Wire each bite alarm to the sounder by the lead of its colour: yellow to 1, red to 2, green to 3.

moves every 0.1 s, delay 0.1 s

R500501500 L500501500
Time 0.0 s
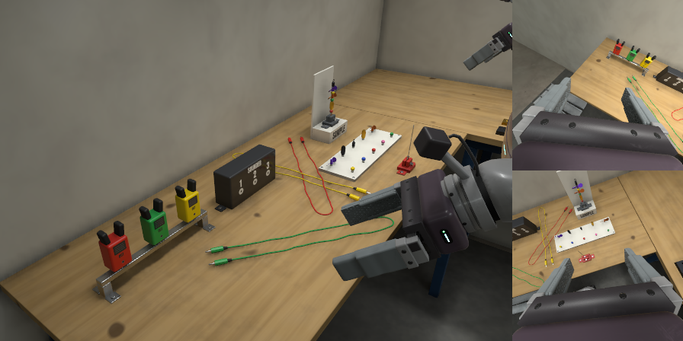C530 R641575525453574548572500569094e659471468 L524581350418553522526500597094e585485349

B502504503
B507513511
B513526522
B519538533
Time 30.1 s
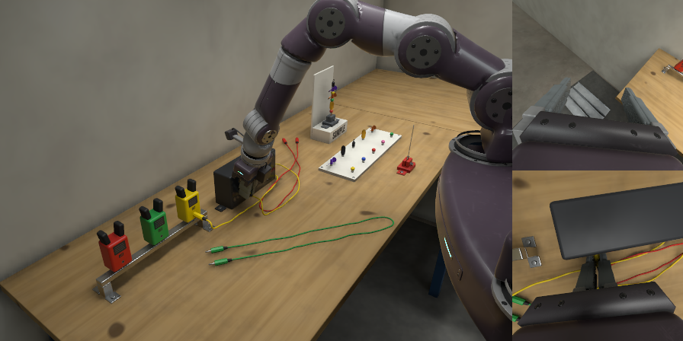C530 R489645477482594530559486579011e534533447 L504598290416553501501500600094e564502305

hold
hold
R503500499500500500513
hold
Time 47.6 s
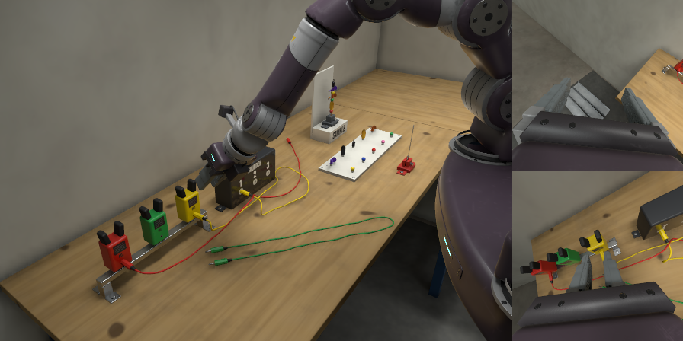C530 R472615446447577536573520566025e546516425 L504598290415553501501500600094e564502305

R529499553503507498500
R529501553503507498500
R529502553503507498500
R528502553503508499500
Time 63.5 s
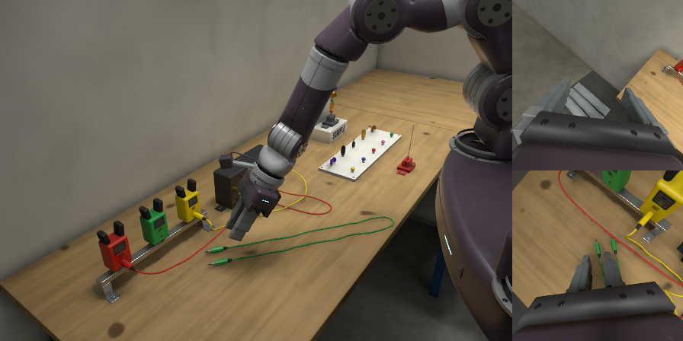C530 R483636423451586487475500597025e547528427 L504598290415553501501500600094e564502305

R495515498
R493518498500499500500
R492519498
R492519498500499500500
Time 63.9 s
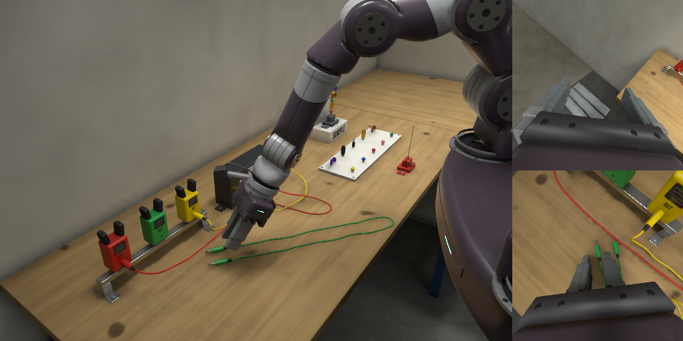C530 R480643422452587486473500596025e543534427 L504598290415553501501500600094e564502305

R493519498
R494518499500499501500
R496516499500499501500
R498513499500499500500
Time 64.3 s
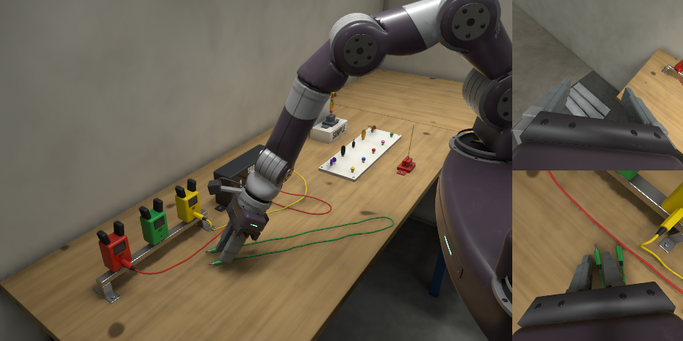C530 R477651421452587486472500596025e540542427 L504598290415553501501500600094e564502305

R499509500
R501506501
R501503501
hold
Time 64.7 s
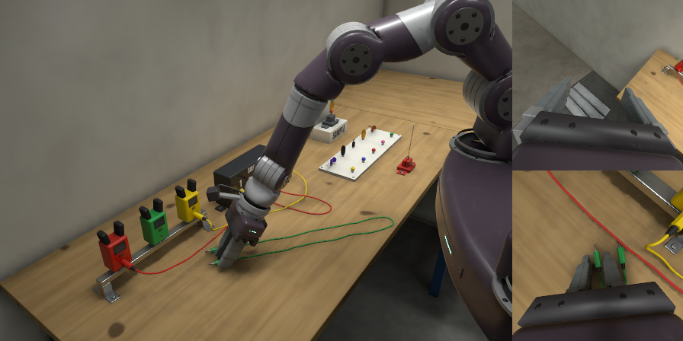C530 R477653421452587485471500596025e539544427 L504598290415553501501500600094e564502305

hold
R501503500500500500476
hold
hold
hold
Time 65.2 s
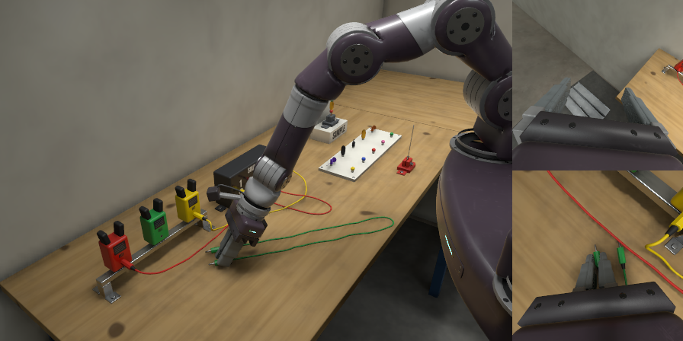C530 R477653421452587485471500596011e539544427 L504598290415553501501500600094e564502305

hold
hold
R502498500
R502492499500501500500
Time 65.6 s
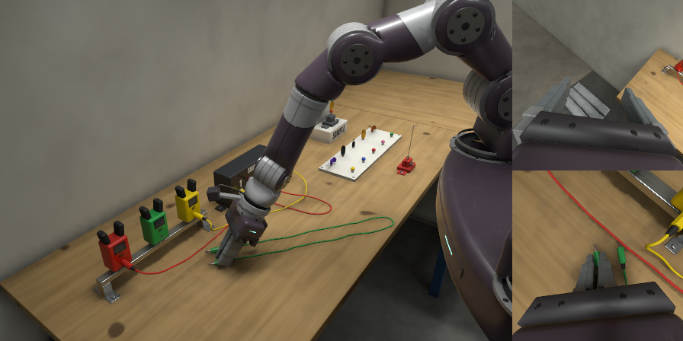C530 R477653421452587485471500596011e539543427 L504598290415553501501500600094e564502305

R501481498500505499500
R501474496501510498500
R497468493502517498500
R493468490503523499500
